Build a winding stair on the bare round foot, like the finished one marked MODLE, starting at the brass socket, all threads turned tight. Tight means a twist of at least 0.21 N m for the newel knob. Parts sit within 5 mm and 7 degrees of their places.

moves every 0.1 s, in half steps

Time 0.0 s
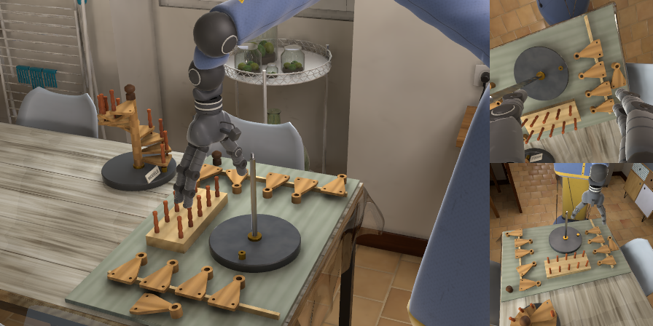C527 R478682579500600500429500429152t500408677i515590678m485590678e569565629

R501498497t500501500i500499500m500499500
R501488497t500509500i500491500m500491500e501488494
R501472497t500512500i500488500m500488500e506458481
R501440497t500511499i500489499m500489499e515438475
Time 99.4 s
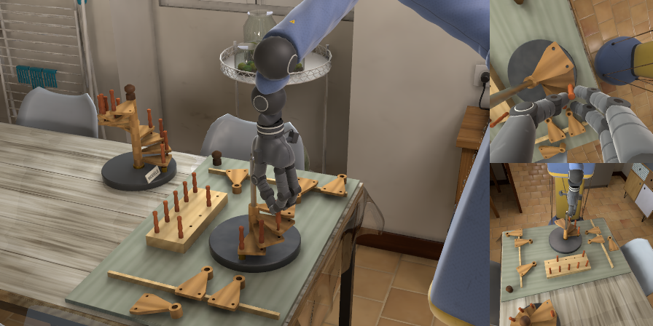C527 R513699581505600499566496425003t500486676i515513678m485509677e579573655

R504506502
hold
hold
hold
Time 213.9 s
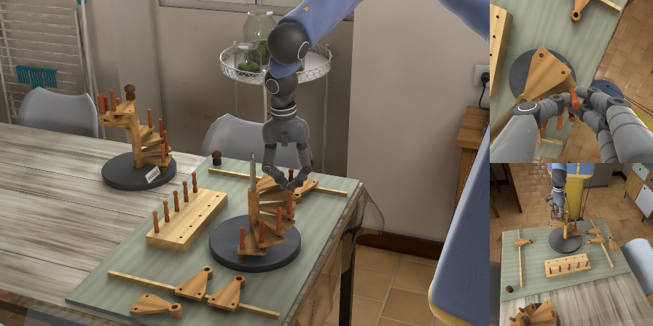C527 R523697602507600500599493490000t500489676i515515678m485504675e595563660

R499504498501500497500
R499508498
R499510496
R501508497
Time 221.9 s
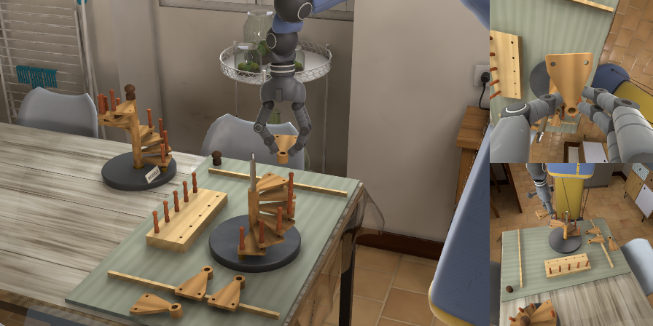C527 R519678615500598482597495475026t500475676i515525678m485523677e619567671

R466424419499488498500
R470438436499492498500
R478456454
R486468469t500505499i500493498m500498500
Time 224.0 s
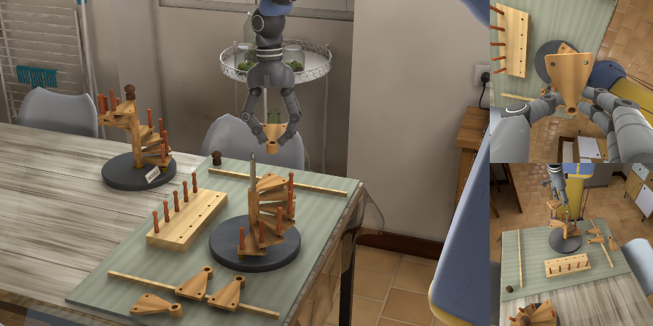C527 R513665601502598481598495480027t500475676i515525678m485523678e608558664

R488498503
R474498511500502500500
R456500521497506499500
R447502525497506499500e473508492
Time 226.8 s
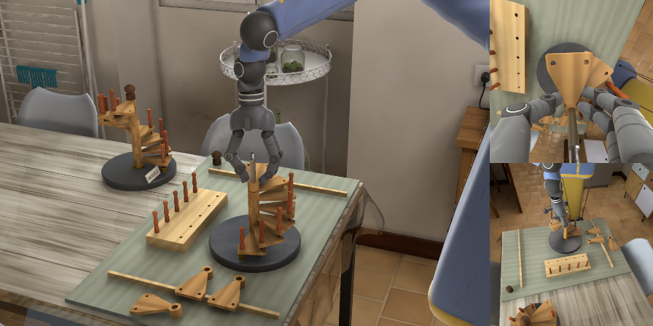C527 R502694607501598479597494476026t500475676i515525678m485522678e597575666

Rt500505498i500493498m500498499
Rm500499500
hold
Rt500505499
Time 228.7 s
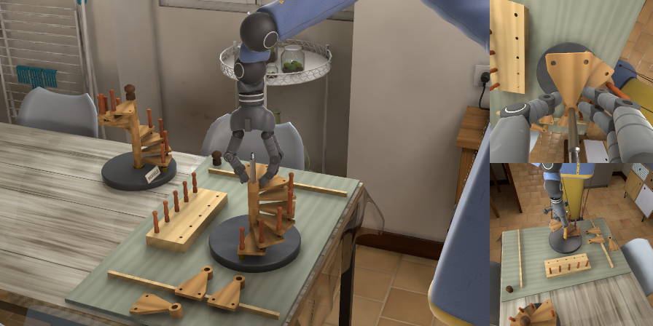C527 R502694607501598479597494476030t500473677i515527678m485524678e597576666

Rt500496500i500504500m500506500
Rt500497500i500502500
hold
R501490497
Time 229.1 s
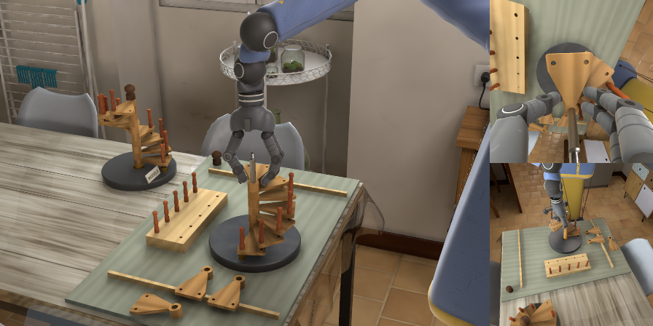C527 R502694607501598479597494476039t500469677i515530678m485530678e597576666

R501478497
R501466497
R501460497
R493462507
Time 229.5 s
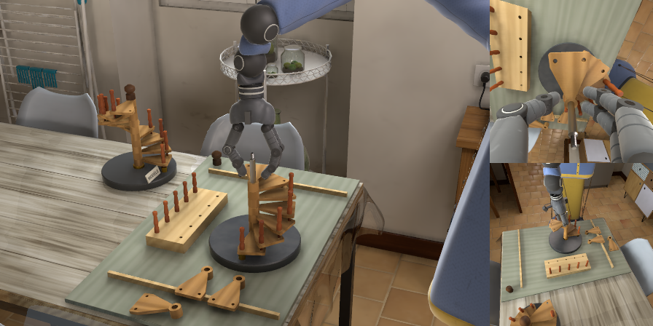C527 R502689608501598479597494476039t500469677i515530678m485530678e598573666

R483468524500502500500
R463478542502508499500e489490491
R439486556506516498500e468492481
R413498557510526500500e444502471
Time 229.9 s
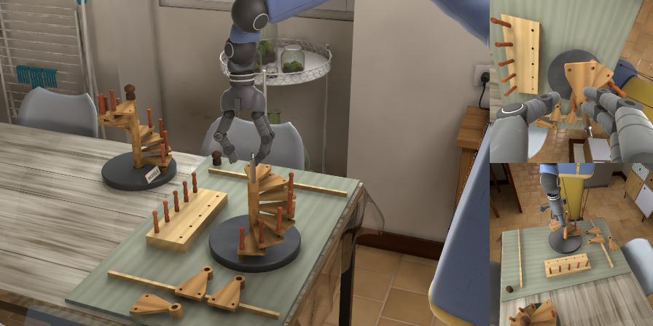C527 R496684614501598479596494472039t500469677i515530678m485530678e595570663

R395514548514534500500e423516463
R388534538516538499500e408530454
R387548527516538499500e401540447
R392564519516540499500e393552440
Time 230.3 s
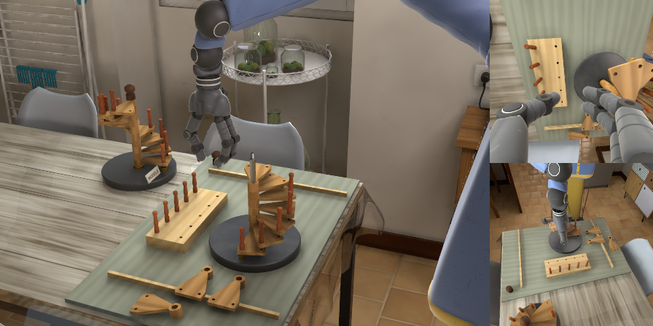C527 R475689625499599488586495450039t500469677i515530678m485530678e577575654

R395574514518540498500
R410574511516534499500
R426570509512526499500
R450554508507516500500
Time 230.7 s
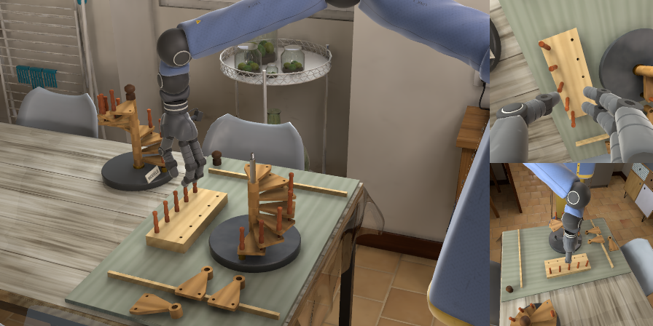C527 R454704630500600497571498429039t500469677i515530678m485530678e557586642

R467538505506508501500
R481522504
R488512501
hold
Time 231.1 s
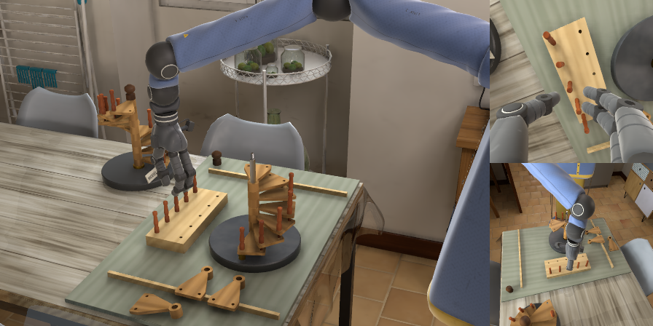C527 R448712632501600499567499425039t500469677i515530678m485530678e552592637

R499502498
hold
R501498497
hold
hold
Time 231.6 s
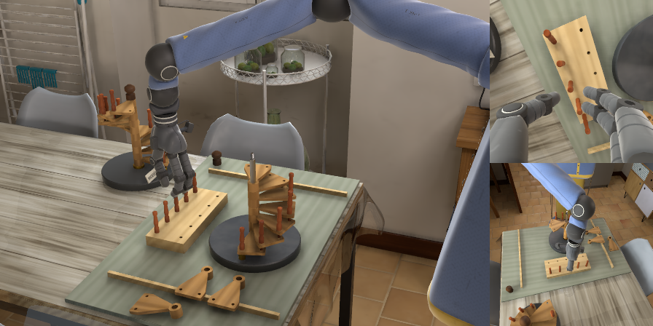C527 R447713632500600500567500425039t500469677i515530678m485530678e552592637

hold
R500512500t500505500i500495500m500495500
R498526504
R498532501t500505500i500495500m500495500
R499526498t500505500i500495500m500495500
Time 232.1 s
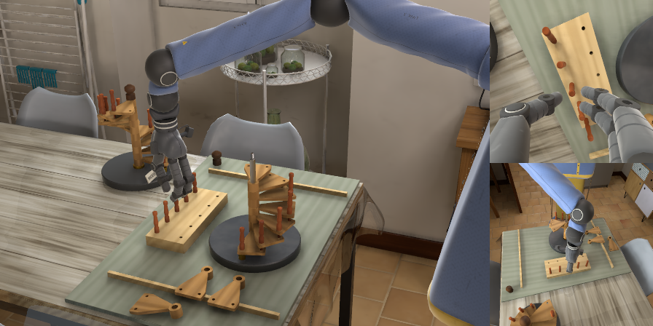C527 R447717633500600500567500425030t500473677i515526678m485526678e551595637

R501516497t500505500i500495500m500495500
Rt500501500i500499500m500499500
Rt500504499i500496499m500497499
Rt500502500i500499500m500499500
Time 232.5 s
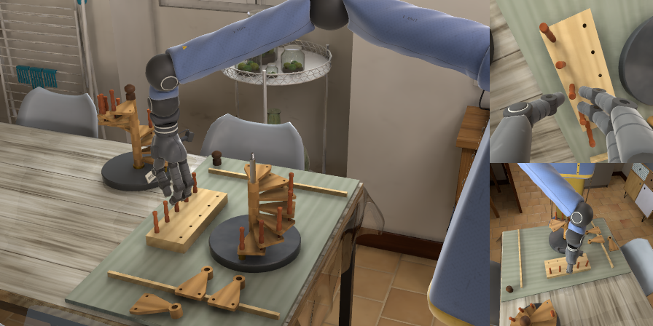C527 R447720633500600500567500425021t500478676i515521678m485521678e551597637

Rt500503500i500497500m500497500
Rt500504500i500496500m500496500
Rt500505500i500495500m500496500
Ri500495500m500496500
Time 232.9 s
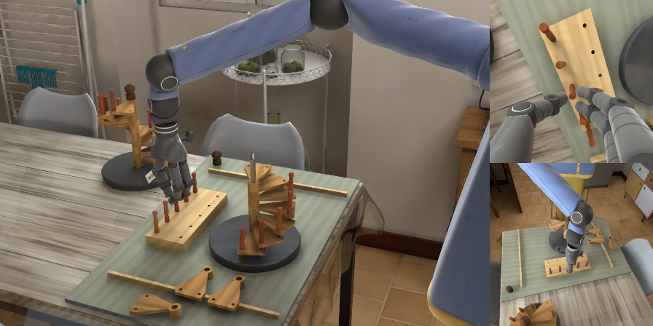C527 R447720633500600500567500425012t500483676i515517678m485518678e551597637

Rt500504500i500495500m500496500
Rt500504500i500495500m500496500
Rt500504500i500495500m500496500
Rt500499500i500500499m500496500
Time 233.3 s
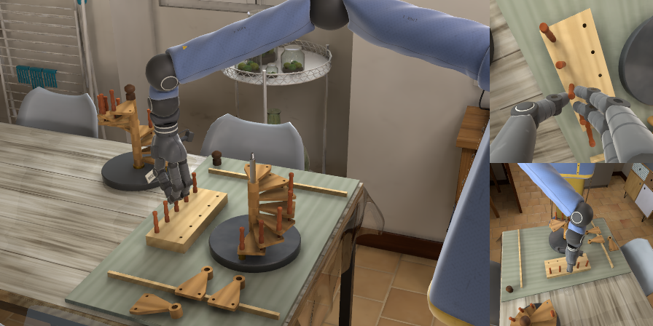C527 R447720633500600500567500425006t500486677i515514679m485514678e551597637

Ri500500499m500495500
Rm500495500
Rm500495500
Rt500503499i500498499m500500499
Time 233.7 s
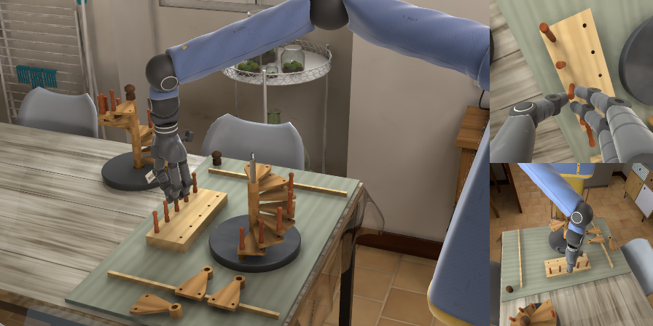C527 R447720633500600500567500425005t500484677i515514678m485508678e551597637

R502496496t500505498i500497499m500500499
R502484496
R501470497t500503499
R501452497i500497499
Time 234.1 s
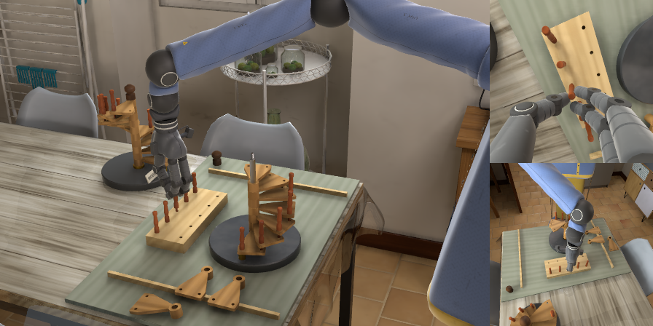C527 R447716632500600500567500425002t500486676i515514678m485508677e551595638

R507440495500502500500e504466495
R522420492500508500500i500496499
R539406490500516500500
R557394485500530500500e548434528
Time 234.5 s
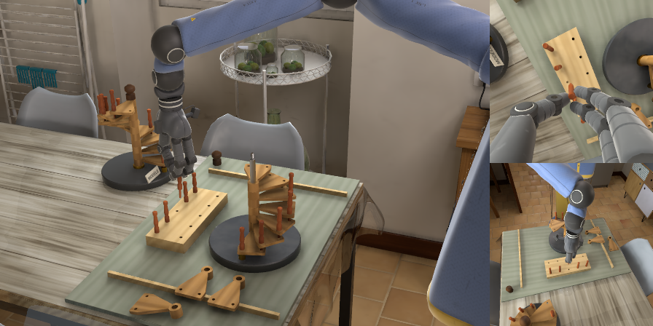C527 R452699631499600500560501420002t500486676i515514678m485508677e557585640

R572392482499542498500e560418527
R585398478499548498500e566408522
R594406474499552498500e574420527
R604416472499554498500e583420525
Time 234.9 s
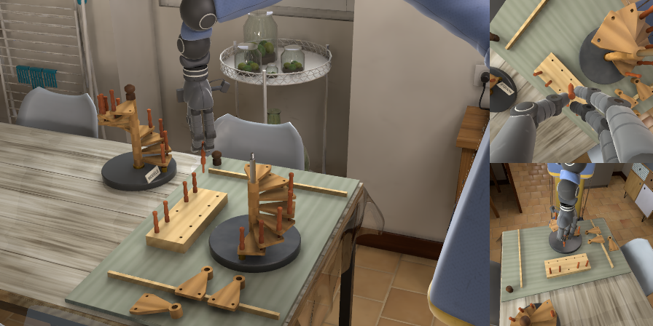C527 R468681627499600501533501406002t500486676i515514678m485508677e573566647

R612428472498554497500e585434529
R621442471498554497500e588456536
R624460468498552497500e590456533
R627482469498550497500e589466531
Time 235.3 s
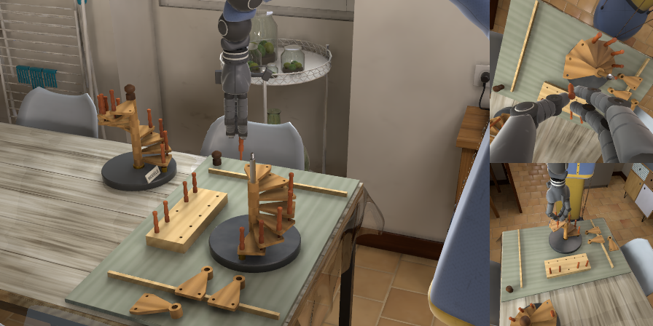C527 R492669621499600501495501400002t500486676i515514678m485508677e593553654

R623498467498546497500e582490538
R603520473498534497500e562516540
R578530480498522497500
R546534485499510498500
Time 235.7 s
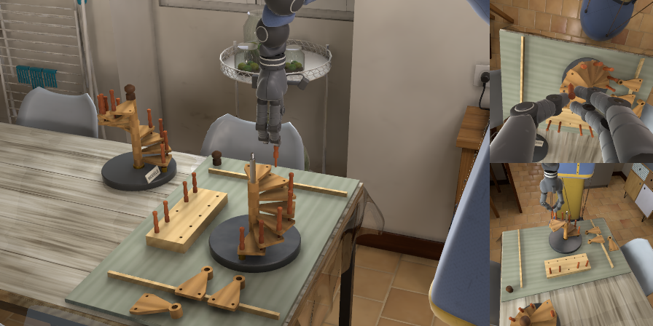C527 R515673615499600500470500405002t500486676i515514678m485508677e607553661

R524530489499504498500
R510520493
R505510497
hold
